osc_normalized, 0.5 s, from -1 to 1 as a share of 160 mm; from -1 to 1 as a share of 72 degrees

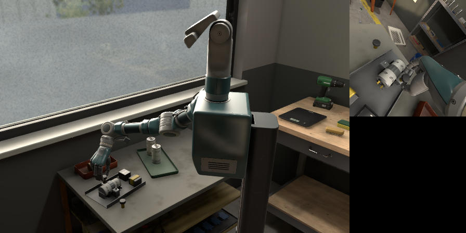R 571 -335 897, -1 -1 -100, 26 96 -2, 31, tips 15 23 124, 24 69 126, 7 69 126, -10 40 66, -21 39 60. Base. Camera 31 973 1800, 14 -91 -39, -99 -16 1

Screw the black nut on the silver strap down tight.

[-0.004, 0.004, -0.001, 0.002, -0.007, -0.565, 0.88, 0.004, 0.068, -0.023, -0.010, -0.046, -0.010, -0.005, -0.045, -0.017, 0.000, 0.000, -0.019, 0.008, -0.003, -0.008, 0.000, 0.000, 0.000]
